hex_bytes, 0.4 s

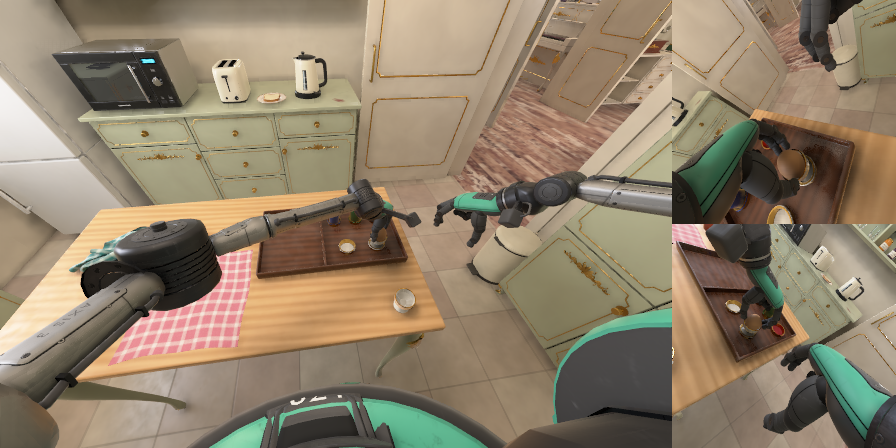R 302 430 370, 0 100 -1, -60 1 80, 75, tips 15 2 125, 23 91 126, 6 92 125, -10 40 66, -22 39 59. L 126 495 426, 1 100 -1, -50 0 -86, 43, tips 14 -17 125, 24 -76 125, 6 -74 125, -10 -42 57, -22 -42 53. Base. Head -8 46. Camera 565, 0 74 68, 100 0 0

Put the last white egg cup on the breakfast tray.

BF079984380080448337C8008008008008008008008008008008008008008008007E283860C80080080059380C84A8018007B380180D7AC80280280983380981F835800800800800800
